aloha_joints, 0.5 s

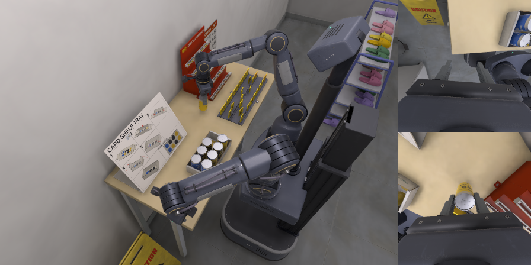R joints -19 32 10 82 -24 77 -9, 481 -69 927, 0 0 -100, 70 -71 0, 45. L joints 13 -3 -35 92 -6 87 -51, 250 474 959, -1 -26 -97, -6 -96 26, 60. Torso joints 382. Base. Camera 35 755 1851, 31 -53 -79, -88 -48 -2
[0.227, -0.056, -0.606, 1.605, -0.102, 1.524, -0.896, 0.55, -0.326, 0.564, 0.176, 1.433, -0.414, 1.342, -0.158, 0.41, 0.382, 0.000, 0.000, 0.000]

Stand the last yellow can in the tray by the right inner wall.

[0.227, -0.055, -0.606, 1.605, -0.102, 1.524, -0.896, 0.55, -0.517, 0.535, 0.225, 1.463, -0.380, 1.408, 0.060, 0.32, 0.382, 0.000, 0.000, 0.000]
